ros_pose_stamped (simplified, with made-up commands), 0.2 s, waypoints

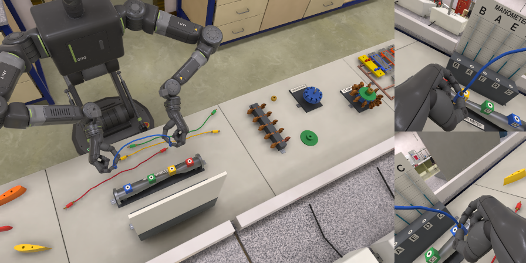R 571 -97 144, 74 48 -47, 54 -84 0, 2, tips 17 34 106, 18 59 108, 6 45 62, -10 43 56, -22 42 51. L 580 113 139, 44 -73 -52, -86 -52 0, 3, tips 17 -34 106, 18 -59 108, 6 -45 62, -10 -43 55, -22 -42 51. Base. Camera 1047 -113 1120, -41 31 -86, 50 86 7
right_pose: {position: {x: 0.5711, y: -0.0973, z: 0.1443}, orientation: {x: -0.822, y: -0.243, z: -0.494, w: 0.146}}
right_gripper: {position: 0.0024}
right_thumb: {thumb_x: 0.0170, thumb_y: 0.0345, thumb_z: 0.1057}
right_index: {index_x: 0.0183, index_y: 0.0585, index_z: 0.1077}
right_middle: {middle_x: 0.0062, middle_y: 0.0452, middle_z: 0.0623}
right_ring: {ring_x: -0.0100, ring_y: 0.0433, ring_z: 0.0556}
right_little: {little_x: -0.0218, little_y: 0.0417, little_z: 0.0507}
left_pose: {position: {x: 0.5804, y: 0.1127, z: 0.1392}, orientation: {x: 0.759, y: -0.427, z: 0.428, w: 0.242}}
left_gripper: {position: 0.0025}
left_thumb: {thumb_x: 0.0170, thumb_y: -0.0344, thumb_z: 0.1056}
left_index: {index_x: 0.0183, index_y: -0.0586, index_z: 0.1076}
left_middle: {middle_x: 0.0064, middle_y: -0.0453, middle_z: 0.0621}
left_ring: {ring_x: -0.0104, ring_y: -0.0433, ring_z: 0.0554}
left_little: {little_x: -0.0220, little_y: -0.0417, little_z: 0.0506}
base: {forward: 0.0000, left: 0.0000, turn_left: 0.000}

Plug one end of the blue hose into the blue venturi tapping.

right_pose: {position: {x: 0.5925, y: -0.0947, z: 0.1455}, orientation: {x: -0.828, y: -0.221, z: -0.498, w: 0.133}}
right_gripper: {position: 0.0000}
right_thumb: {thumb_x: 0.0177, thumb_y: 0.0415, thumb_z: 0.1020}
right_index: {index_x: 0.0193, index_y: 0.0525, index_z: 0.1047}
right_middle: {middle_x: 0.0062, middle_y: 0.0444, middle_z: 0.0630}
right_ring: {ring_x: -0.0102, ring_y: 0.0436, ring_z: 0.0554}
right_little: {little_x: -0.0211, little_y: 0.0408, little_z: 0.0514}
left_pose: {position: {x: 0.6144, y: 0.0949, z: 0.1336}, orientation: {x: 0.739, y: -0.478, z: 0.401, w: 0.255}}
left_gripper: {position: 0.0000}
left_thumb: {thumb_x: 0.0180, thumb_y: -0.0420, thumb_z: 0.1011}
left_index: {index_x: 0.0198, index_y: -0.0511, index_z: 0.1041}
left_middle: {middle_x: 0.0065, middle_y: -0.0445, middle_z: 0.0626}
left_ring: {ring_x: -0.0104, ring_y: -0.0430, ring_z: 0.0554}
left_little: {little_x: -0.0213, little_y: -0.0410, little_z: 0.0511}
